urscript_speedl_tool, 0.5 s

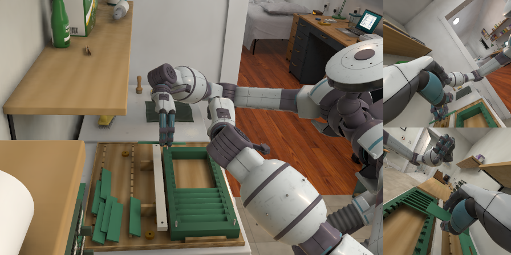R -40 660 1106, 2 89 -45, 4 -45 -89, 32, tips 22 32 153, 33 84 155, 9 84 155. L 111 522 989, -9 69 72, 9 73 -68, 28, tips 21 -34 153, 30 -82 155, 6 -82 155. Base. Camera 825, 3 48 88, 100 -7 0

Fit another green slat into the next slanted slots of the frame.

speedl(in_tool([0.168, 0.050, -0.028, -0.45, 0.02, -0.07]), a=5) # right
rq_move(218) # right
set_thumb([0.000, 0.000, 0.000]) # right
set_index([0.000, 0.000, 0.000]) # right
set_middle([0.000, 0.000, 0.000]) # right
speedl(in_tool([-0.024, 0.006, 0.025, 0.00, 0.00, 0.00]), a=5) # left
rq_move(195) # left
set_thumb([0.000, 0.000, 0.000]) # left
set_index([0.000, 0.000, 0.000]) # left
set_middle([0.000, 0.000, 0.000]) # left
set_base([0.000, 0.000, 0.000])
